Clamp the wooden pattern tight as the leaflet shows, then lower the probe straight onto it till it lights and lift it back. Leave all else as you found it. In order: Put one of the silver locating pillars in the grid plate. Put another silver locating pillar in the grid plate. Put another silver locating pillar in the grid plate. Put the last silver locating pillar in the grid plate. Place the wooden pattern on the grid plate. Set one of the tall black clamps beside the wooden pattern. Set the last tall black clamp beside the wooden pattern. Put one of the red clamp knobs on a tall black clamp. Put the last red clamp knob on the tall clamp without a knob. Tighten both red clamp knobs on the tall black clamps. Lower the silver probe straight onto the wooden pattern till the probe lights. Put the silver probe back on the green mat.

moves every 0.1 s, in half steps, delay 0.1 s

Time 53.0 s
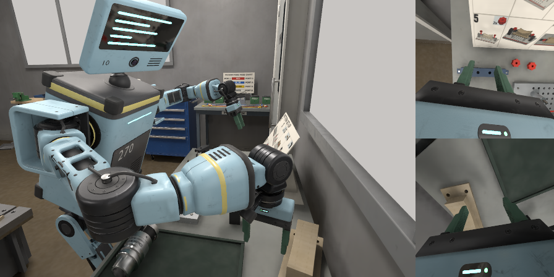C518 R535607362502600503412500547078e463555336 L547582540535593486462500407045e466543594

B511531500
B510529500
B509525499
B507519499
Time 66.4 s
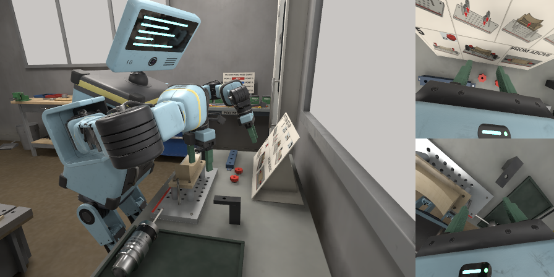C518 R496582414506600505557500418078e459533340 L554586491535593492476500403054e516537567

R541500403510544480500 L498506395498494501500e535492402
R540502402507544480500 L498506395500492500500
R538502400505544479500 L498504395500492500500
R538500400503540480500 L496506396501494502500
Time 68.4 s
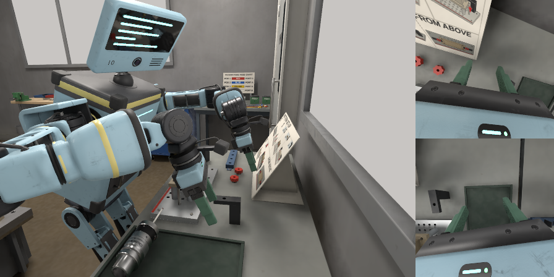C518 R497583359538592498496500400078e409540318 L535590432534594495487500401054e502537510

B454466501
B456468501
B459471501
B465475500
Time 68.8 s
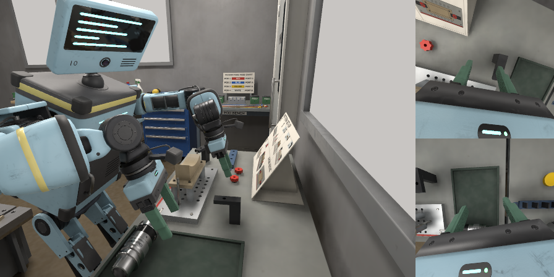C518 R475583349538592499496500400078e387540309 L513589422534594495487500401054e480537501

B473480500
B482487500
B491494500
hold
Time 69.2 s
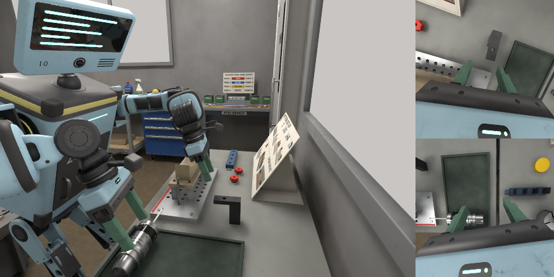C518 R462583343538592499496500400078e377541304 L500589417534594496487500401054e470537497

hold
hold
hold
hold
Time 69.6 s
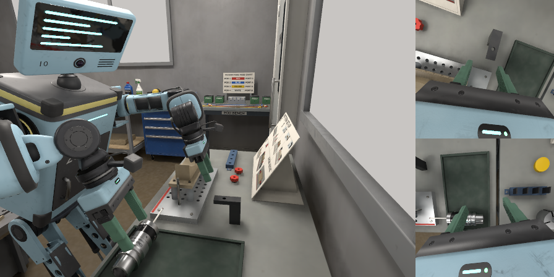C518 R463583344538592498496500400078e378540305 L501590418534594495487500401054e470537497

R500500500
hold
hold
hold
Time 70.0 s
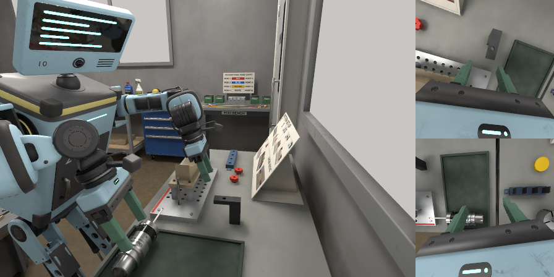C518 R463583344538592498496500400078e378540304 L501590418534594495487500401054e470537497

L520506490
L543514481
L558522475500502500500
L562528472
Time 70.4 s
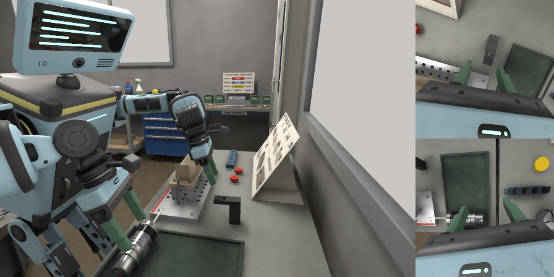C518 R463583344538592498496500400078e378541304 L509592414534594495486500401054e469540491

L547534480
L527536490
L513524498
L504512499
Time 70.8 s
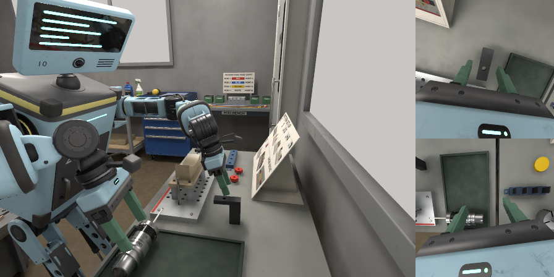C518 R463583344538592498496500400078e378541304 L516599411534594495486500401054e468544486

hold
L500502500
hold
hold
hold
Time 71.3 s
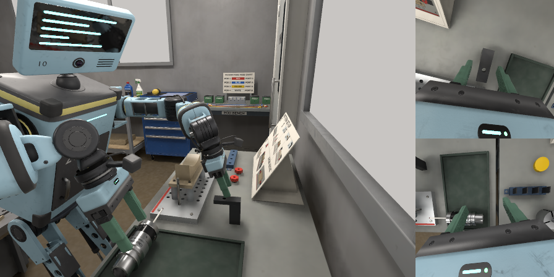C518 R463583344538592498496500400078e378540304 L516600411534594495486500401054e468544486

L506512498500502500500
L511526495
L512538493500502500500
L514542495
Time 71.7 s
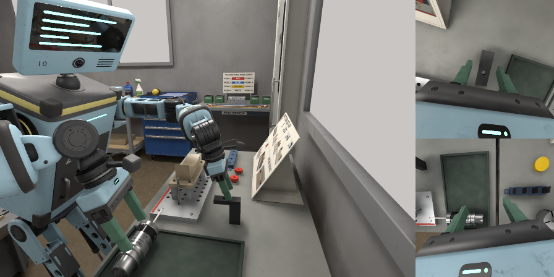C518 R463583344538592498496500400078e378541304 L518605410534594495485500401054e468547484

L513544498500502500500
L512542499
L510532497
L506522498
